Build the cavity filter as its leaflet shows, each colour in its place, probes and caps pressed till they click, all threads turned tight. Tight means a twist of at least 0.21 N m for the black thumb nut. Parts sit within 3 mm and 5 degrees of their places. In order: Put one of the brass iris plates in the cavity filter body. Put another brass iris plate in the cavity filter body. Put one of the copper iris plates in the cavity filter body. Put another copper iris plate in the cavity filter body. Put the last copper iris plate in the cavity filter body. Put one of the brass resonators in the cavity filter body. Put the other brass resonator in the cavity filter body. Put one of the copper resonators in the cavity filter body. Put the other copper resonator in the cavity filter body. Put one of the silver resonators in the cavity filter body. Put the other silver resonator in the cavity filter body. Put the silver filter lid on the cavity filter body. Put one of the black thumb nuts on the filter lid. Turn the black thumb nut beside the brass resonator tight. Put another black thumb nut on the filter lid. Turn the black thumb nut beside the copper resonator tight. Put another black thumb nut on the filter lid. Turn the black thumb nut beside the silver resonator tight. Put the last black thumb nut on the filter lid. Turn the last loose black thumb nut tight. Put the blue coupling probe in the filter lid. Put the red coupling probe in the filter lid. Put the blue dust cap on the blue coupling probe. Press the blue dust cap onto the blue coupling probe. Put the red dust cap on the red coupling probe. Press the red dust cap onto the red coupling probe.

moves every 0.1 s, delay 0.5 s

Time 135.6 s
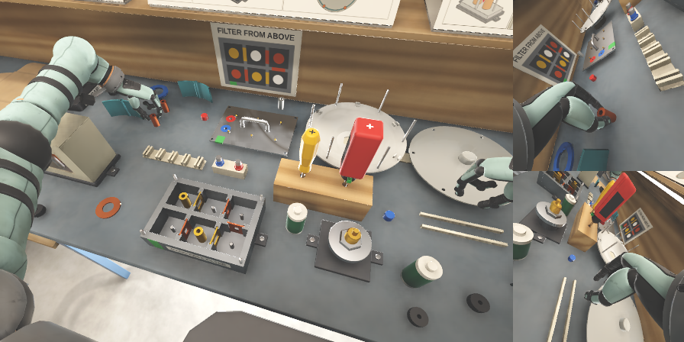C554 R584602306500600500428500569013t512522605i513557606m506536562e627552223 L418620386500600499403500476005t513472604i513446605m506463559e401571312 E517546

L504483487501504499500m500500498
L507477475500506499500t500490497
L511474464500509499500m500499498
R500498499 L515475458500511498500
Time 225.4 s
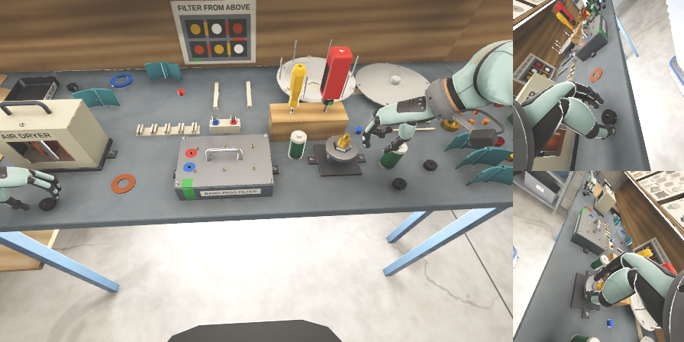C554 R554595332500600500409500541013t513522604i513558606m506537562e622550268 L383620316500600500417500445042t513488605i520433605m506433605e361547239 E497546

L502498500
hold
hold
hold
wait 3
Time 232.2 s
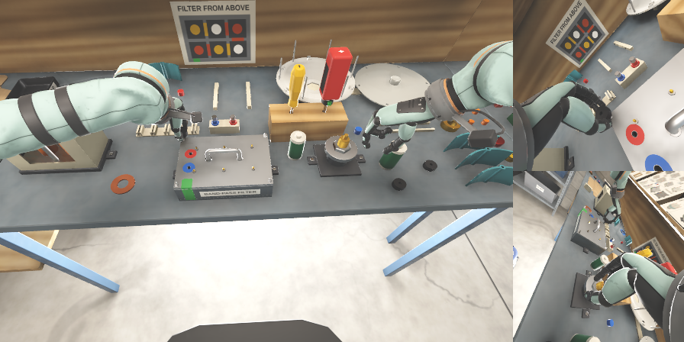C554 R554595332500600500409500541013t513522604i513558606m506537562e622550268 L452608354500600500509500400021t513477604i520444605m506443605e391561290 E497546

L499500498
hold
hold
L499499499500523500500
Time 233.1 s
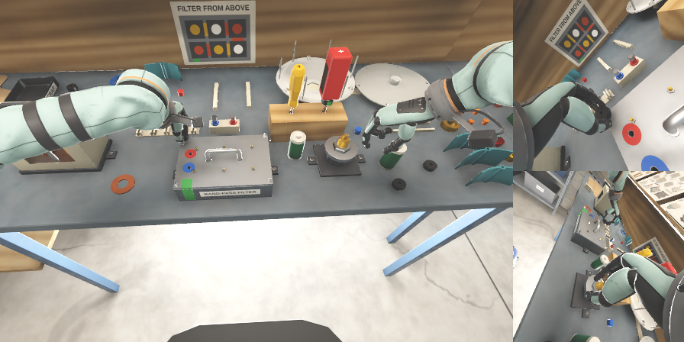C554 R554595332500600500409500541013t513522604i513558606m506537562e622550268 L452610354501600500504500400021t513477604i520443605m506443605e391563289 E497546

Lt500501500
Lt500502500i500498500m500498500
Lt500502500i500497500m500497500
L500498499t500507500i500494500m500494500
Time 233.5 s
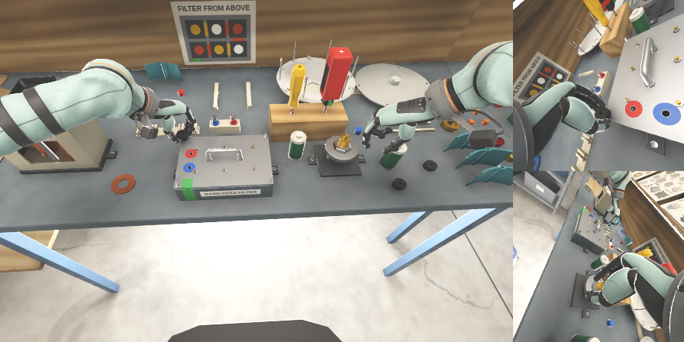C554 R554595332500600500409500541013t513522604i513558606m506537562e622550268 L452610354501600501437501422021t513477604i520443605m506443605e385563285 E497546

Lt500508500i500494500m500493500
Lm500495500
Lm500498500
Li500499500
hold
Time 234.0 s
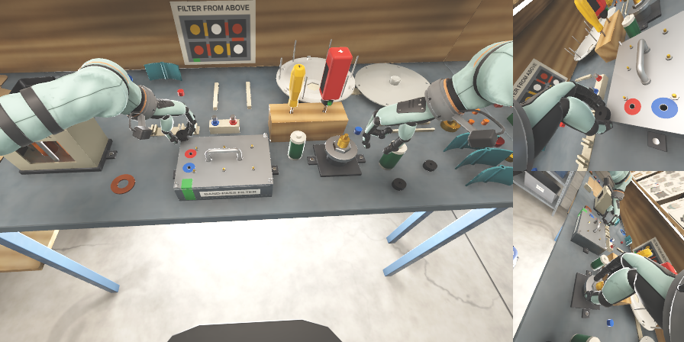C554 R554595332500600500409500541013t513522604i513558606m506537562e622550268 L452611354501600501434501425026t512479605i520441605m506441605e385563284 E497546

hold
hold
L496498495500500501500
L494498491
L500499486500500501500
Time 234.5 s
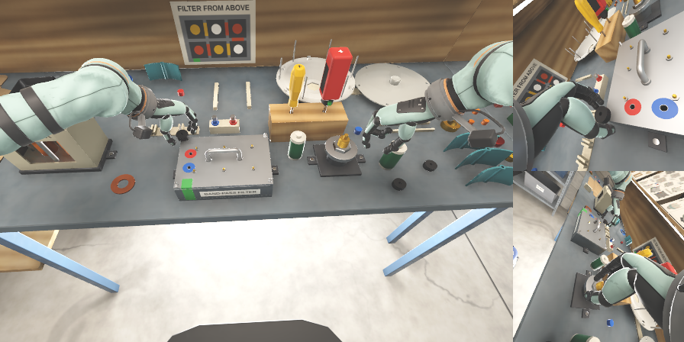C554 R554595332500600500409500541013t513522604i513558606m506537562e622550268 L452610354501600501434501425040t512487605i520435605m506434605e385563284 E497546

L507499482
L503499480
L495499482m500506499
L486499488m499507499
L480499496m499508499
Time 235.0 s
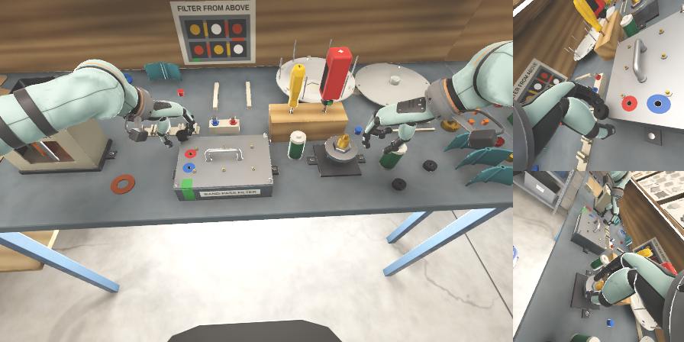C554 R554595332500600500409500541013t513522604i513558606m506537562e622550268 L451610352500600501434501425041t512487605i520434605m506432606e383563283 E497546

L477500505m498508499
L477501515
L485502521
L496501521m499498501
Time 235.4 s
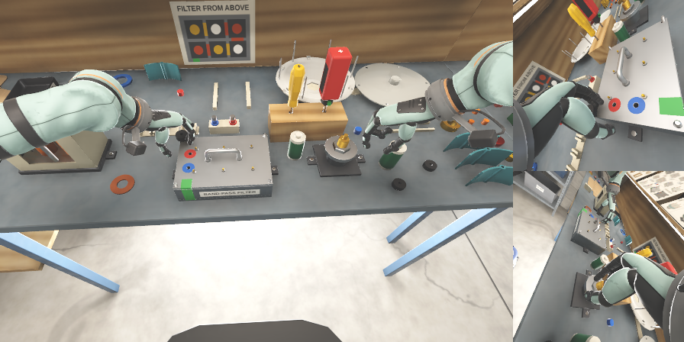C554 R554595332500600500409500541013t513522604i513558606m506537562e621550268 L451610345500600501434501425042t512487605i520434605m506430606e380562280 E497546

L506500516i500494501m500496501
L514500509i501492501
L520499500i501492501m501497500
L522498491i502492501
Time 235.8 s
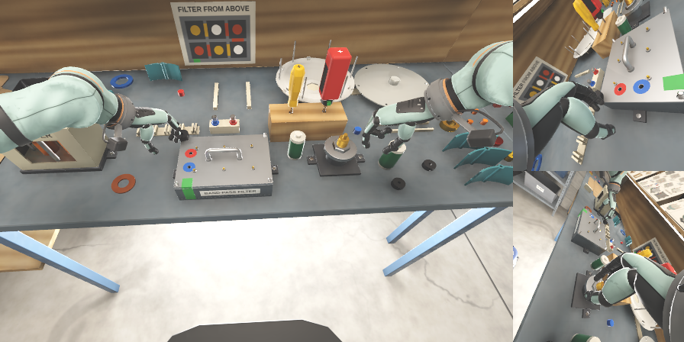C554 R554595333500600500409500541013t513522604i513558606m506537562e622550269 L443610349500600501434501425036t512487605i520438605m505439604e378561278 E497546

L521498483m500499500
L514498479i502501500
L504499479i500503500
L494500482i500504499m500505499
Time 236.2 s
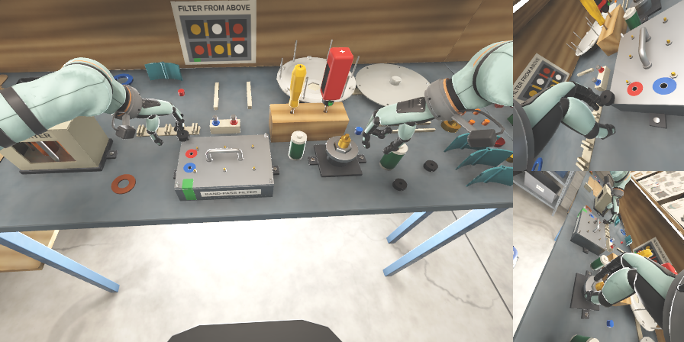C554 R554595332500600500409500541013t513522604i513558606m506537562e622550268 L446611354500600501434500425039t512487605i518437605m505436605e382562281 E497546

L486500489m500506499
L480499496m500507499
L477499505m499507499
L477500515m498507499
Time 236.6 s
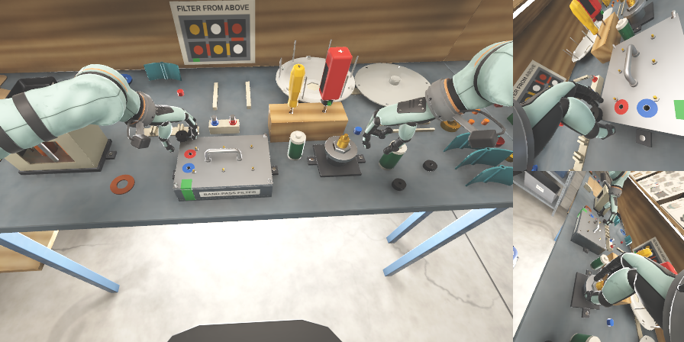C554 R554595332500600500409500541013t513522604i513558606m506537562e622549268 L453610348500600501434501425045t512487605i521430606m505430606e382562282 E497546

L485502520499499500500m498501500
L495501521m498499500
L506500517i499495501m499497501
L514500510i500493501m500496501
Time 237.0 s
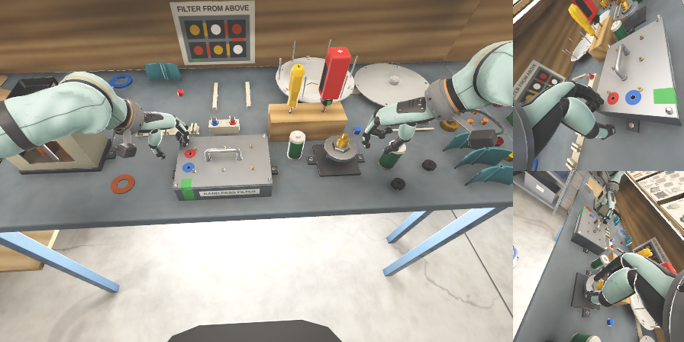C554 R554595332500600500409500541013t513522604i513558606m506537562e621550269 L447610345500600501433501425040t512487605i520434605m508435605e378561278 E497546

L520500500i500491502
L522499491i501491501
L521498482i502495500
L514497479
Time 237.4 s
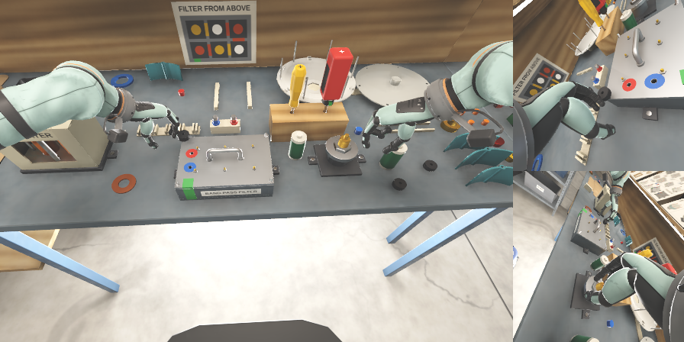C554 R554595333500600500409500541013t513522604i513558606m506537562e622550269 L443610353500600500434500425036t512487605i520440604m505438604e380562279 E497546

L505499480i501503500
L495500483i501504500m501506499
L485500489
L479499496m500505499
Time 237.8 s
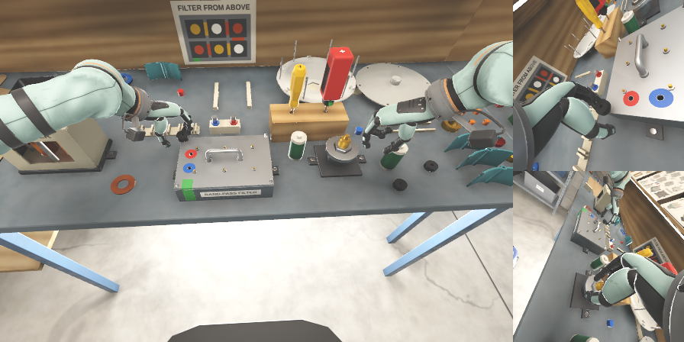C554 R554595332500600500409500541013t513522604i513558606m506537562e622550267 L451611352500600500434500425043t512487605i519430606m505433606e383562282 E497546

L477499505m498505499
L478500515m497505499
L486501521m498500500
L495501521i499499500m498498500
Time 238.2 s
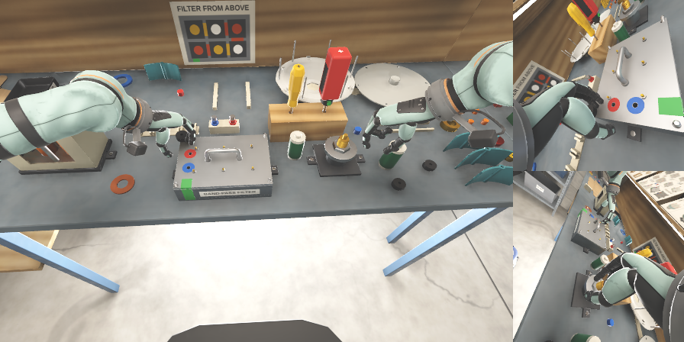C554 R554595332500600500409500541013t513522604i513558606m506537562e622550268 L451611345500600500434500425043t512487605i520433606m506432606e380562280 E497546

L506501517m500497501
L514500510i500493501m500497501
L519500500i501491501
L522499491i502491500
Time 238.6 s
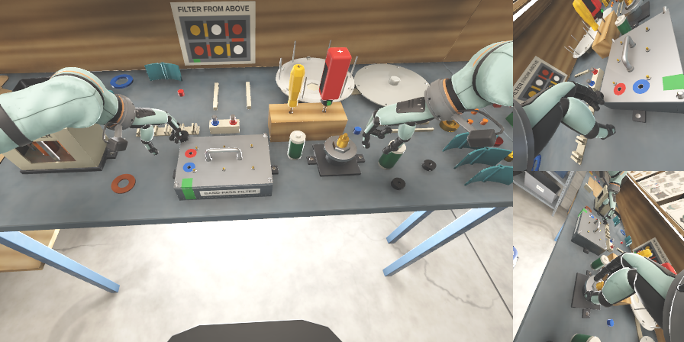C554 R554595333500600500409500541013t513522604i513558606m506537562e622550269 L443610349500600500434501425037t512487605i521437605m506438604e378561278 E497546

L523498482i503494500m500499500
L516497479
L506498479i501502500
L495499481i500504500m501505499
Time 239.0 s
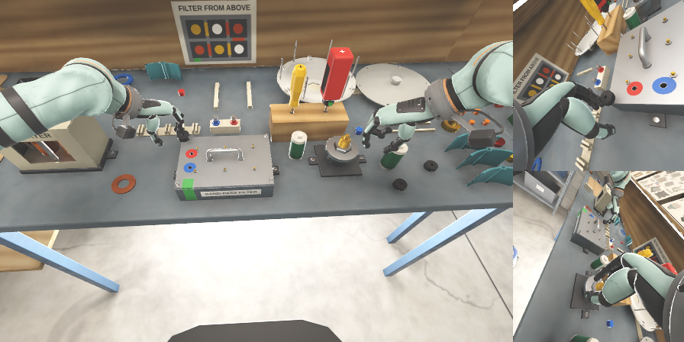C554 R554595332500600500409501541013t513522604i513558606m506537562e622550268 L446611354500600500434500425038t512487605i518438605m505435605e382562281 E497546

L485500489m501504499
L479499497m500504499
L478499506
L479500516i500501500
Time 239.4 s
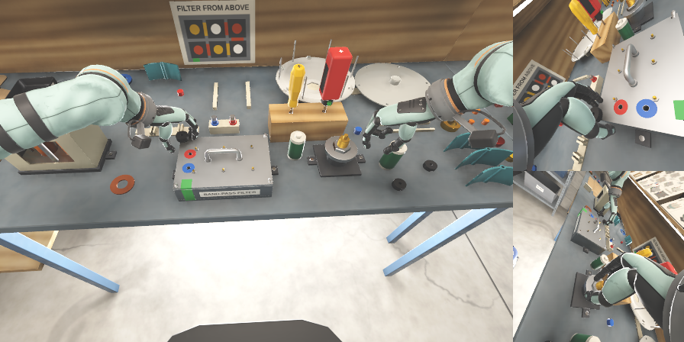C554 R554595332500600500409500541013t513522604i513558606m506537562e622549268 L453611348500600500434500425044t512487605i520430605m505431606e382562282 E497546

L486501521m499498501
L495500522m499497501
L506499517
L515499510i500494501
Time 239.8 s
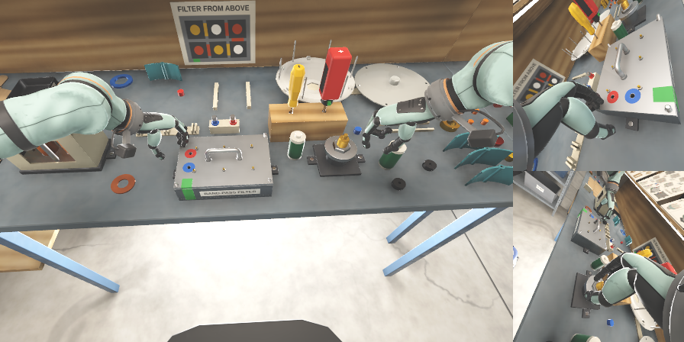C554 R554595333500600500409500541013t513522604i513558606m506537562e622550269 L447610345500600501434500425040t512487605i520434605m507437604e378561278 E497546

L521499500i500493501e510499511
L522498493t500497500i501497500m500502500
L519498495t500495500i502505500
L511498501t501491499i501510499m500503499
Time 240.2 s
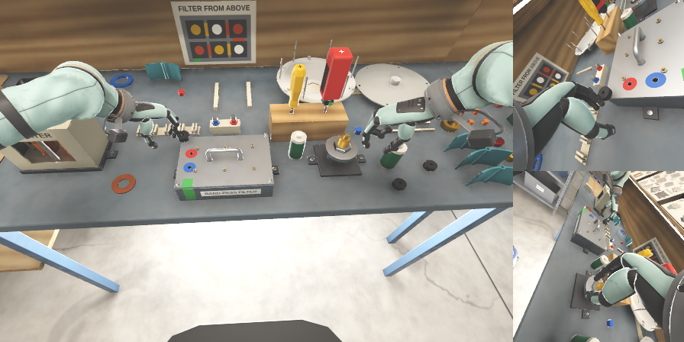C554 R554595333500600500409500541013t513522604i513558606m506537562e622550268 L443611353500600500434500425037t512487605i520439605m505436605e380562279 E497546

L505499502t501489498i500508499m500504499
Lt500501500i500499500m501500500
hold
Lt499507501m500498501
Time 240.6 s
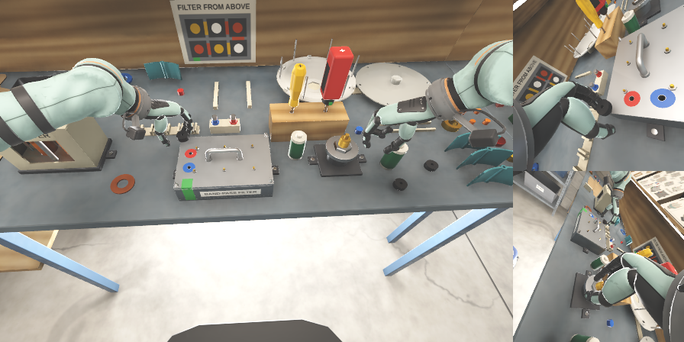C554 R554595332500600500409500541013t513522604i513558606m506537562e622549267 L450611353500600500434500425039t513486605i519433606m505436605e383561283 E497546

L500498499500498500500t500504500
L499498498500486500500t500501500
L499498498500473500500
L500498499501467500500
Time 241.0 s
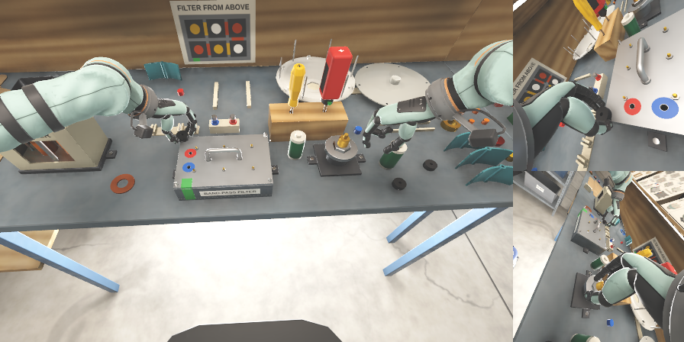C554 R554595332500600500409500541013t513522604i513558606m506537562e622549268 L452611355500600500434500425028t513480604i520440605m505438604e385562285 E497546

L500499499501468500500
L500498500500480500500
hold
hold
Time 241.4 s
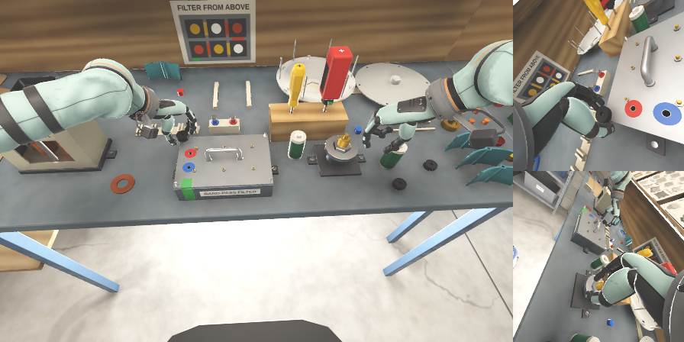C554 R554595332500600500409500541013t513522604i513558606m506537562e622549268 L452611354500600500446500416035t513485604i520437605m505437605e385561285 E497546

Lt500497500i500503500m500503500
Lt500495500i500505500m500505500
Lt500495500i500505500m500505500
Lt500495500i500505500m500505500
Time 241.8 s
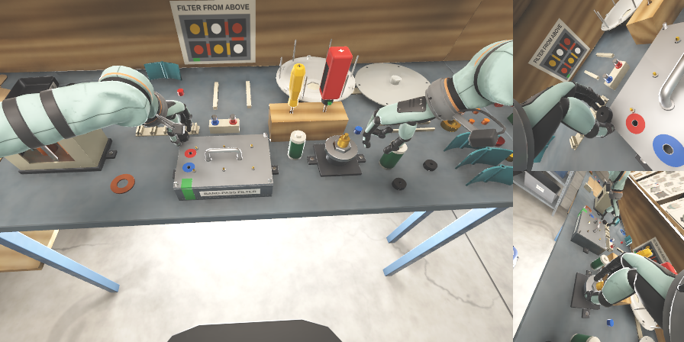C554 R554595332500600500409500541013t513522604i513558606m506537562e622549268 L452611355500600500480500402035t513484604i520437605m505437605e387560287 E497546

Lt500496500i500505500m500505500
Lt500496500i500506500m500505500
Lt500497499i500502499m500501499
Lt501489497i499505498m500504498
Lt502482494i498508497m500508496
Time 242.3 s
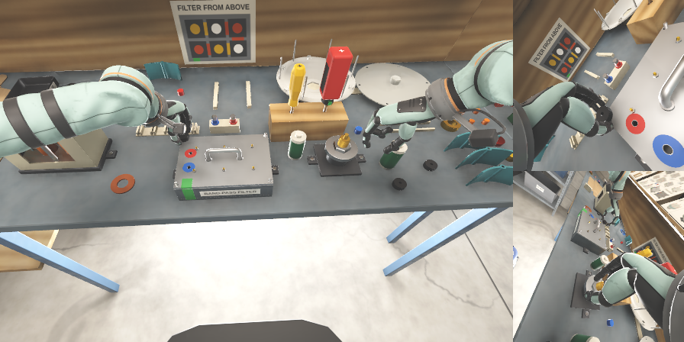C554 R554595332500600500409500541013t513522604i513558606m506537562e622549268 L452611355500600500480500402027t513480604i520441605m505441605e387560287 E497546

Lt502480493i498509497m500509496
Li499510497m500510496
hold
Lt501482494
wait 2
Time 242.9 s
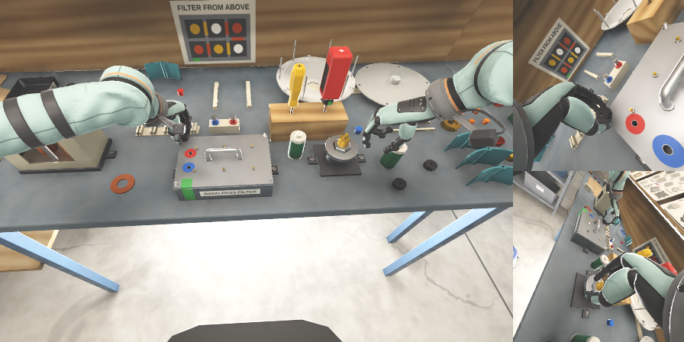C554 R554595332500600500409500541013t513522604i513558606m506537562e622549268 L452611355500600500480500402020t513476604i520444605m505444605e387560287 E497546

L500498498500514500500
L500498498500528500500
L500498499500532499500
L499498499500532499500
L500498498501532500500
L500498498501533500500
L500498499500533500500
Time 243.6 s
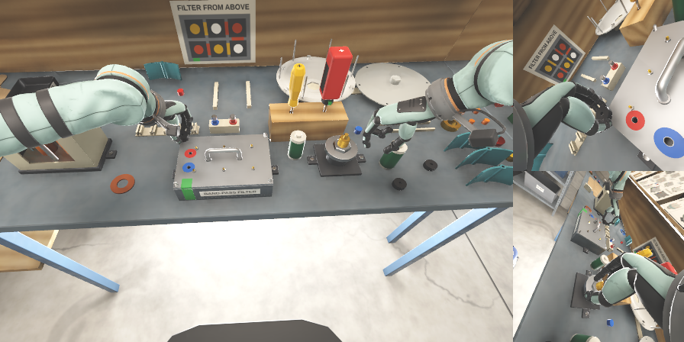C554 R554595332500600500409500541013t513522604i513558606m506537562e622549268 L452611354499600500466500406019t513476604i521445605m506444605e387560286 E497546

L500498499500533500500
L500498498500532500500
L500498498500532500500
L500498498500533500500
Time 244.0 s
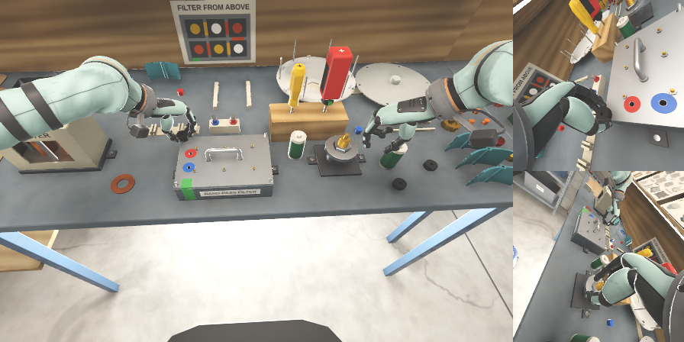C554 R554595332500600500409500541013t513522604i513558606m506537562e622549268 L452611354500600500425500433019t513476604i521445605m506444605e385561285 E497546

L500498498501531500500
L500498498501519501500
L500498498500506501500
hold
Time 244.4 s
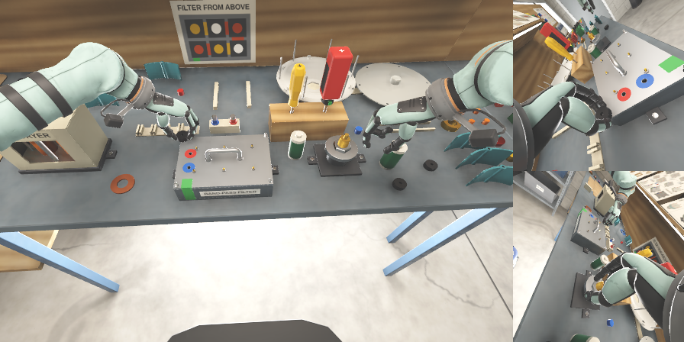C554 R554595332500600500409500541013t513522604i513558606m506537562e622549268 L452611354500600500403500477019t514476604i521445605m506444605e390565288 E497546

hold
Lt498486496i499507498m500506498
Lt499495499i499502500m500502500
Lt500501500i500499500m500499500
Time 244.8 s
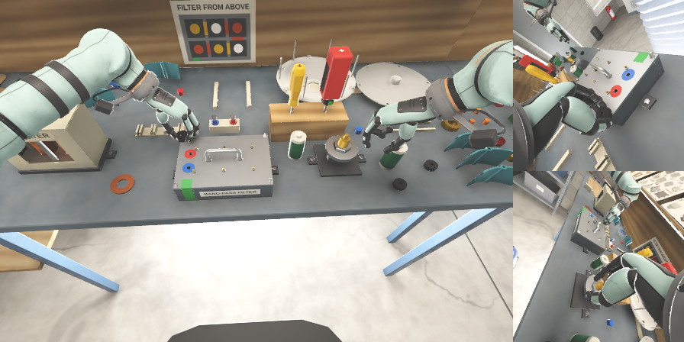C554 R554595332500600500409500541013t513522604i513558606m506537562e622549267 L452611354500600500401500513019t515477604i521445605m505445605e399566293 E497546

Lt500501500i500499500m500499500
Lt500502500i500498500m500498500
Lt500502500i500497500m500498500
Lt500506500i500494500m500494500
Lt499507500i500492500m500492500
Lt498506500
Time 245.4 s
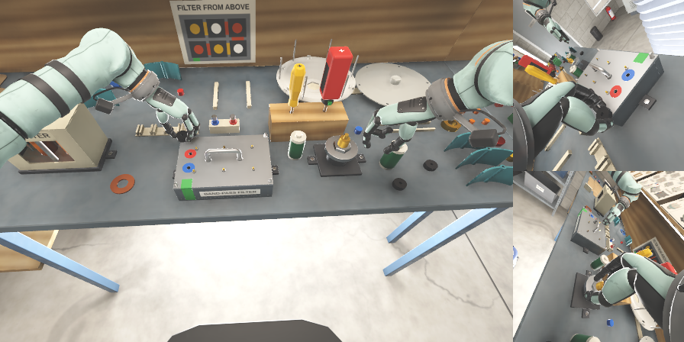C554 R554595332500600500409500541013t513522604i513558606m506537562e622549268 L452611354500600500401500513022t515478604i520444605m505444605e399566294 E497546

hold
hold
Lt499501500
L500498499500496500500t499498500i500502500m500502500
L500499499500479500500t500493500i499503500
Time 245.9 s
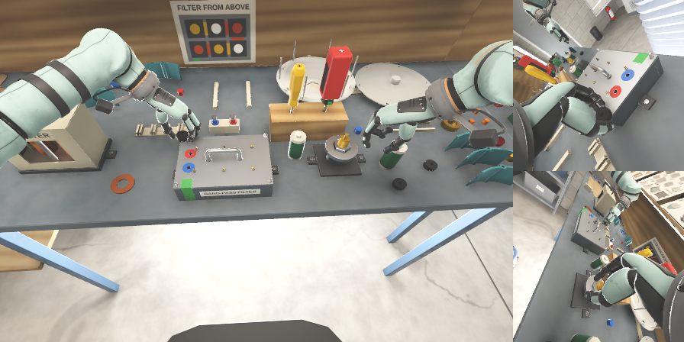C554 R554595332500600500409500541013t513522604i513558606m506537562e622549268 L452611354500600500401500513032t515483604i520438605m505438605e399566294 E497546

L499499499500460500500t500498500i500502500
L498498498501452500500t500493499i499503499m500503499
L498498498501450500500t499502500i500499500m500501500
L500498498501450499500i500499500
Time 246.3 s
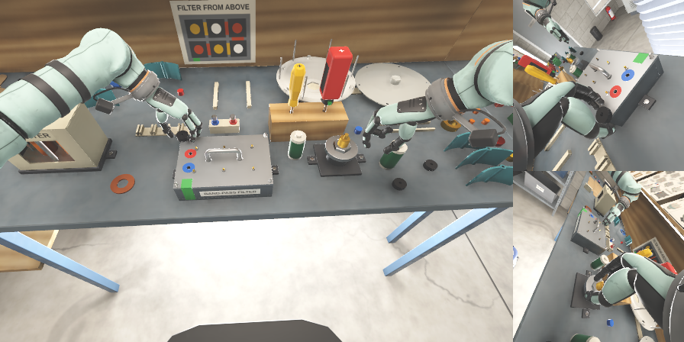C554 R554595332500600500409500541013t513522604i513558606m506537562e622549268 L452611354500600500401500512039t513487604i520435605m505435605e399566294 E497546

L501498499501454499500m500499501
L501498500501472499500t500502500
L500497500501490499500
hold
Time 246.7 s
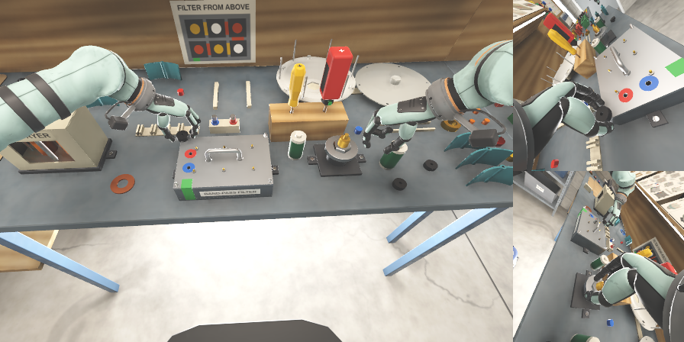C554 R554595332500600500409500541013t513522604i513558606m506537562e622549268 L452611354499600500411499454031t513481604i520438605m505438605e389564288 E497546

L499499499t500497500i500502500m500503499
Lt500495500i500504500m500506499
Li500504500m500505500
Lt500496500i500504500m500504500
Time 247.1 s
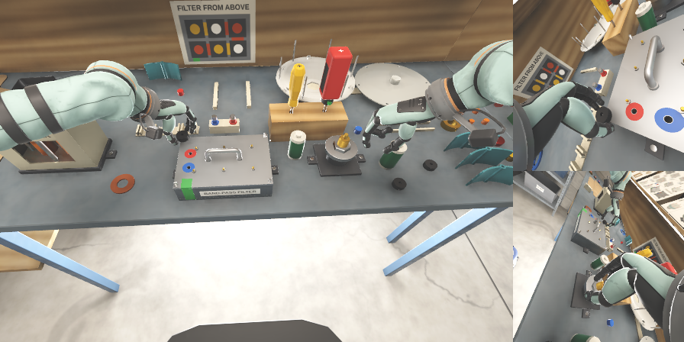C554 R554595332500600500409500541013t513522604i513558606m506537562e622550268 L452611355500600501447501415035t512484604i520437605m505437606e385559285 E497546

Lt500496500i500504500m500504500
Li500504500m500505500
Lt500499500i500504500m500499500
Lt500498499i500501500m500502499
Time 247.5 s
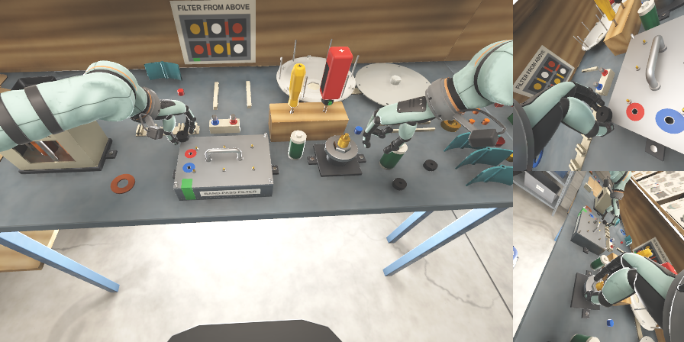C554 R554595332500600500409500541013t513522604i513558606m506537562e622549268 L452611355500600501448501415029t513482604i520439605m505440605e385559285 E497546

Lt501490498i499504499m500505498
Lt502483495i499507498m500509497
Lt501486496i499506498m500507497
Li499506498m500507497
Lm499507498
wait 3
L499498499499514500500
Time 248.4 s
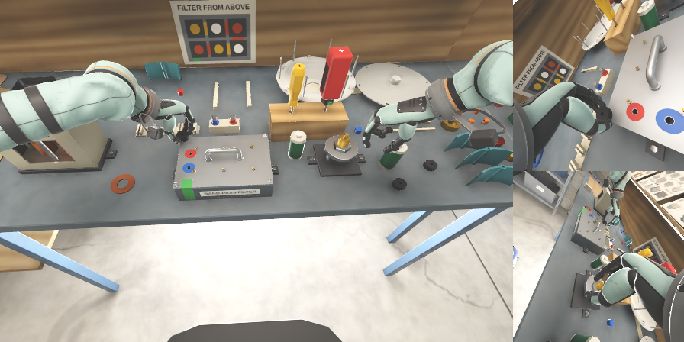C554 R554595332500600500409500541013t513522604i513558606m506537562e622549268 L452611355500600501448501415021t513477604i520444605m505444605e385559285 E497546

L499498499499527500500
L500499499500531500500
L500498498501532500500
L499498499501532500500t497487496i500506499m501507497
L500498499500532500500t495489497
L500498499500532500500t493487496m501507497
L500498499500532500500t492485495i499508498m500508497
